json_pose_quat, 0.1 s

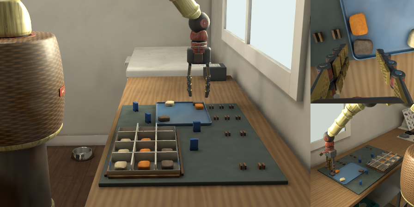R 679 307 72, 0 0 -100, -100 10 0, 52. Camera 583 -1283 487, -5 96 -28, 100 5 -2
{"arm": {"position": [0.679, 0.307, 0.072], "rotation": [0.001, -0.673, 0.740, -0.001], "gripper": 0.052}}

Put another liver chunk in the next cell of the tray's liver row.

{"arm": {"position": [0.678, 0.306, 0.068], "rotation": [0.000, -0.664, 0.747, -0.001]}}
